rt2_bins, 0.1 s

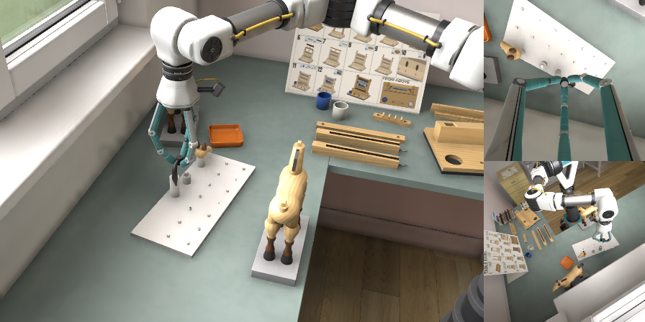R 691 -105 869, 0 2 -100, 16 99 2, 14, tips 0 -13 198, 12 7 199, -11 7 199. Base. Camera 366 727 1535, 17 -78 -60, -97 -25 5

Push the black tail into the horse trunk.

0 114 135 137 129 128 130 255 128 128 128 128 128 128 128 128 128 128 128 128
